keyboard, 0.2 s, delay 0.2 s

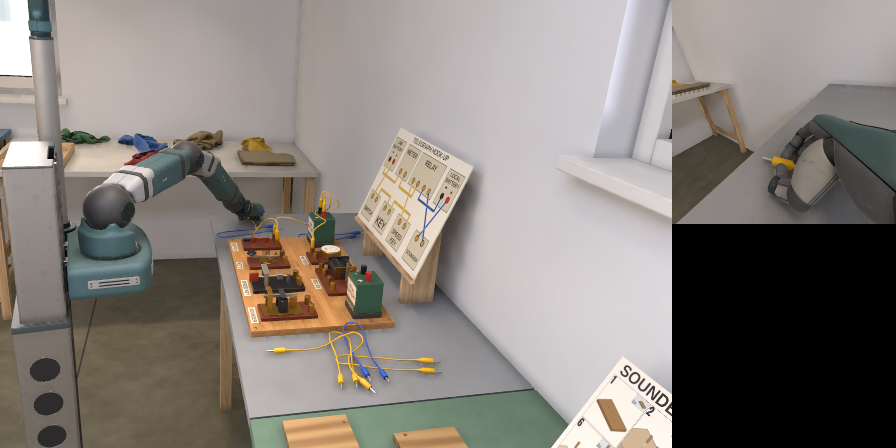R -278 756 2143, -33 70 63, 88 -2 48, 2, tips 18 34 106, 18 57 108, 7 44 67. Base. Camera 755, 2 33 94, 100 -7 0

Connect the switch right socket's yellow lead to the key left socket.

-
